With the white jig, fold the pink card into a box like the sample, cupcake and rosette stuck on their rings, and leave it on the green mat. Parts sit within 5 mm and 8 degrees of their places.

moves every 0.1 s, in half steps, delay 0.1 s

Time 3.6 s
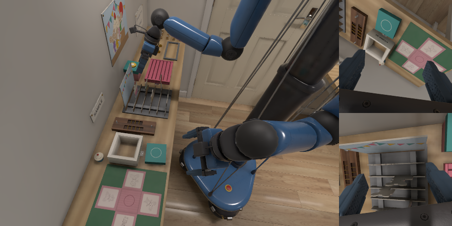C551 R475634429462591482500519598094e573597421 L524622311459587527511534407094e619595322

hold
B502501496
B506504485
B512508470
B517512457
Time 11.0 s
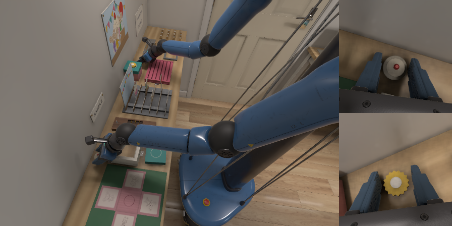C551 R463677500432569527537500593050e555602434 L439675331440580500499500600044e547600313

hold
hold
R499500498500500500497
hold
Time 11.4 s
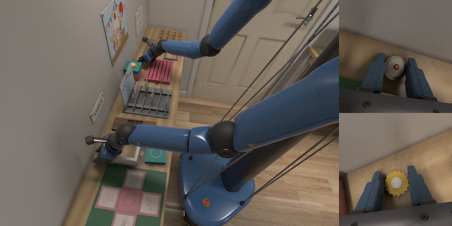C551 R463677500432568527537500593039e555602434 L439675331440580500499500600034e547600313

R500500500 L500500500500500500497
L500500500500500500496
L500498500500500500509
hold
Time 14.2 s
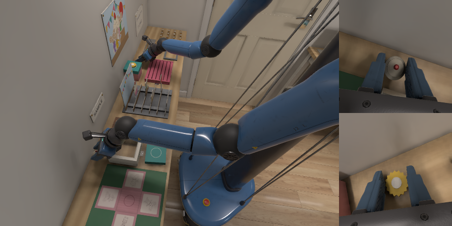C551 R463674500432569527537500593037e556603434 L440664330440580497495500600034e550602312

R503434491500484500500 L552440447500482500500
R504412482501478502500 L566462434500482500500
R508404468501474502500 L575486427500482500500
R513404456500472500500 L576502424500482500500
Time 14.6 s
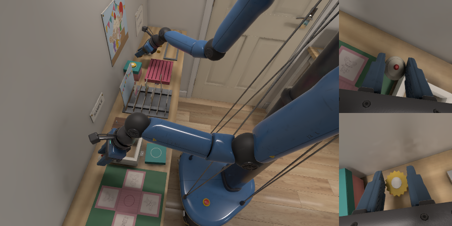C551 R463658497429568518525500597037e560605431 L452653318441580490482500598034e563607308

R518414441500468500500 L575512422500482500500
R522424427500466500500 L574518425500482500500
R527436415498466501500 L572522430498482501500
R530446406498466501500 L565522436497484499500
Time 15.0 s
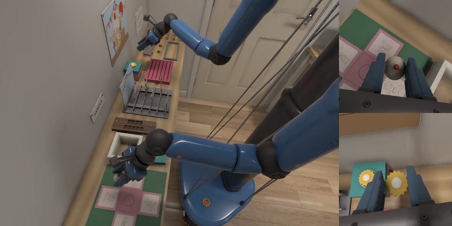C551 R468640483427568501501499600037e566607426 L469656301443580482469499595034e580609303

R532458401500466500500 L549524452499488498500
R534466398500464500500 L530522471500492500500
R535470396498464501500 L515514487
R535472396497464499500
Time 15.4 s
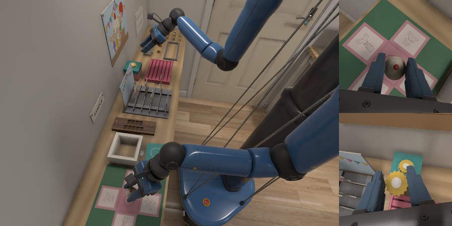C551 R476630461429568483476499597037e572609418 L479660292444580477462500592034e591609302

R535474396497464499500
R537474395498464501500
R539472394498464501500 L500500500
R539472396500464500500
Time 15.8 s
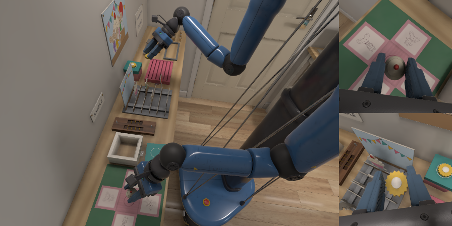C551 R484624438436568464451500587037e579610412 L479661292444580477462500592034e591609302

R539472396500464500500
R537472397498464501500
R537472397498462501500
R539474396497462499500
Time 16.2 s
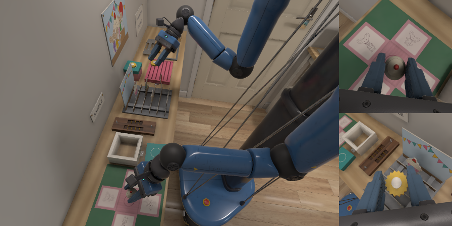C551 R492618416448568449430499571037e585609407 L479661292444580477462500592034e591609302

R540478398497462499500
R541484400498462501500
R541500400498462501500
R538518405499464498500
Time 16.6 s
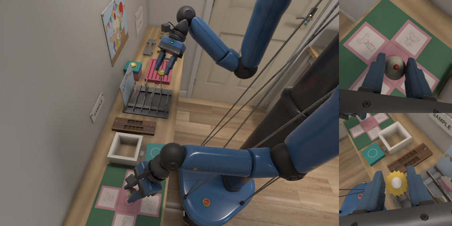C551 R502614394464569437412499548037e589609407 L479661292444580477462500592034e591609302

R532542418499470498500
R525566435498476501500
R517582456498484501500
R510588473498492501500
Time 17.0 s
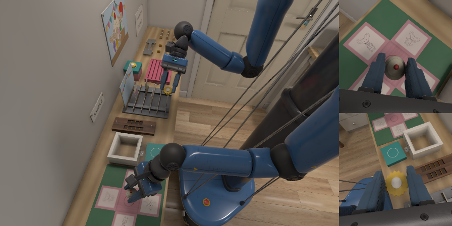C551 R508625377479569431404500529037e595608408 L479661292444580477462500592034e591609302

R506574487
R503550495
R500526500
R500508500
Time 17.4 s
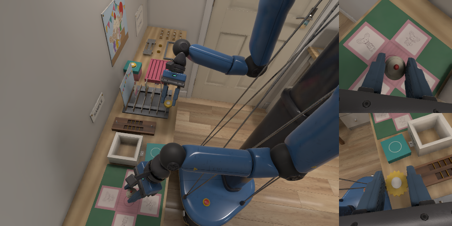C551 R509639375480568429404500527037e600608408 L479661292444580477462500592034e591609302

hold
hold
L493512498
L485528494
L481540494
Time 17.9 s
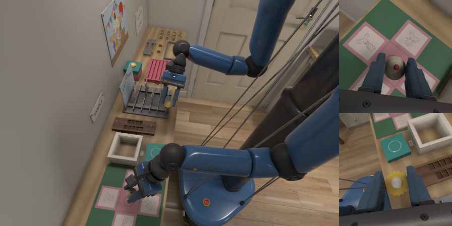C551 R509639375480568430404500527037e600607408 L478662292444580477462500592034e590609302

L481548494
L489542497
L496530499
L502520499
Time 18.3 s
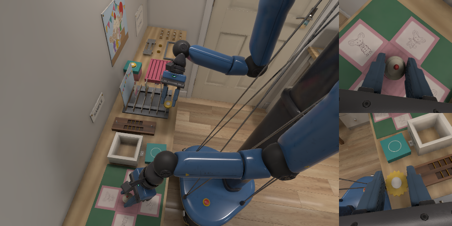C551 R509639375480568430404500527037e600607408 L474671291444580477462500592034e586610303

L502512499
L500506500
L500502500
R500500500
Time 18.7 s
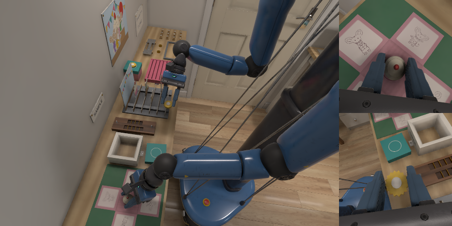C551 R509639375480568430404500527037e600607408 L474675291444580477462500592034e585610303

hold
hold
L500492500
L500482500
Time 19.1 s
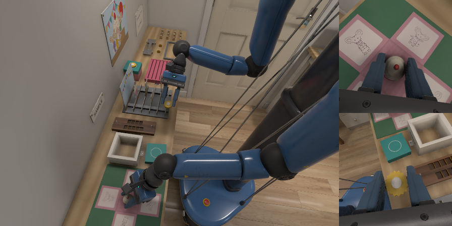C551 R509639375480568430404500527037e600607408 L474675291444580477462500592034e585610303

L501466502
L499452504500498500500
L497434511
L496420520
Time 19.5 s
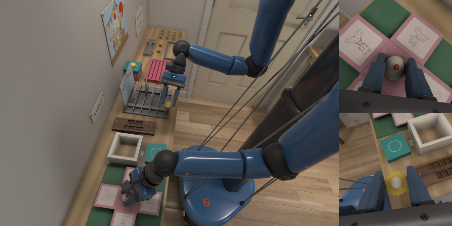C551 R509639375480568430404500527037e600607408 L474668291444580477461500592034e586610302

L493424536
L490436552
L487458568
L484478579
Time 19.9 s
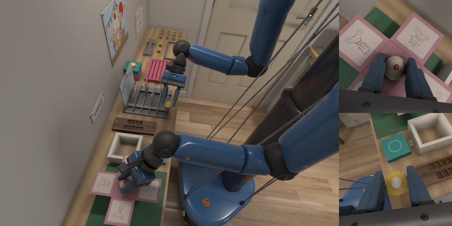C551 R509639375480568430404500527037e600607408 L473652299444580477461500592034e585610303

L483500588
L483516590
L483524590
L485528587
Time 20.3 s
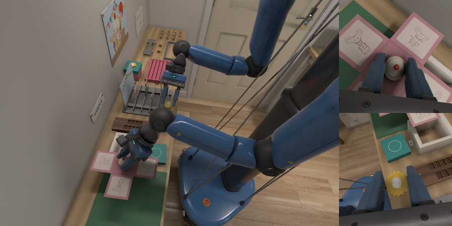C551 R509639375480568430404500527037e600607408 L470651318445580476461500592034e578609305

L487528580
L487524570
L492518551
L495512535
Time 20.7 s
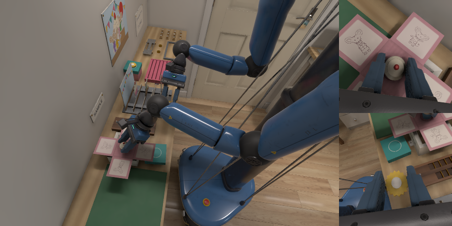C551 R509639375480568430404500527037e600607408 L466657335445580476461500592034e569608312

L497506518
L499502504
hold
hold
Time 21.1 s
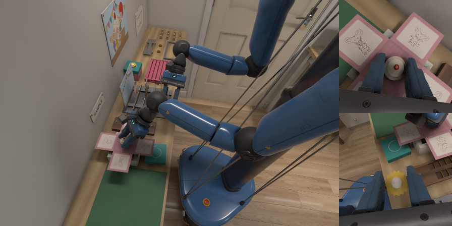C551 R509639375480568430404500527037e600607408 L466659340445580476461500592034e567607314

L500506500
L498514501500502500500
L497516499
L497514499500500500510
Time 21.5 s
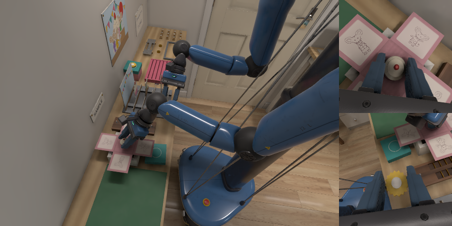C551 R509639375480568430404500527037e600607408 L465661340444580477462500592034e567607314

hold
L500502500
hold
hold
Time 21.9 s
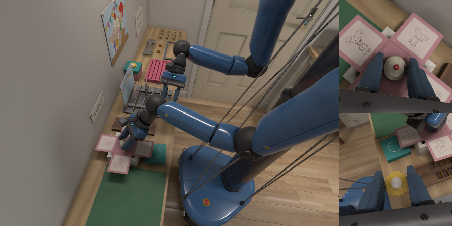C551 R509639375480568430404500527037e600607408 L465662340444580477461500592044e567607314

hold
L500500500501500497500
L502500499504498492500
L502500499508494487500
L502502499513490481500
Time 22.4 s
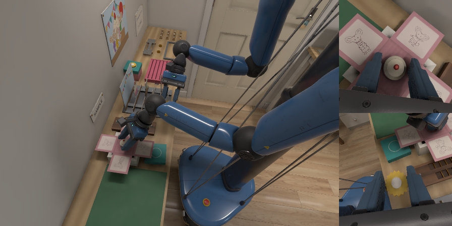C551 R509639375480568430404500527037e600607408 L465662340447582478461500592044e566606314

L504504501515488474500
L504502501516488472500
L504502501517486469500
L504504501519486468500
